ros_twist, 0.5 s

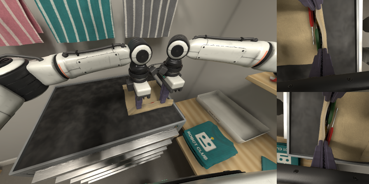R 435 -175 1008, 0 0 -100, 99 14 0, 2. L 417 -49 1009, 0 1 -100, -99 -14 0, 2. Base. Head -8 45. Camera 150 -11 1373, 70 -10 -71, -14 -99 0

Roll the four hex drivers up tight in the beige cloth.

right_twist: {linear: {x: 0.047, y: 0.007, z: -0.024}, angular: {x: 0.00, y: 0.00, z: 0.00}}
right_gripper: {position: 0.003}
left_twist: {linear: {x: 0.046, y: 0.007, z: -0.024}, angular: {x: 0.00, y: 0.00, z: 0.00}}
left_gripper: {position: 0.003}
cmd_vel: {linear: {x: 0.000, y: 0.000}, angular: {z: 0.000}}
head: {pan: 0.00, tilt: 0.00}
